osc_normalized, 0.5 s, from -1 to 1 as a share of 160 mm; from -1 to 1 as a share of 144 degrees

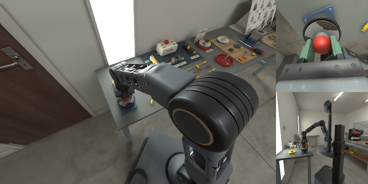R 237 399 104, 0 0 -100, 69 -72 0, 41. Base. Head 27 58. Camera 1 199 631, 47 24 -85, 46 -89 0

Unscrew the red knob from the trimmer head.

[-0.008, 0.003, -0.018, -0.002, 0.002, 0.018, -0.11, 0.000, 0.000, 0.000, 0.000, 0.000]
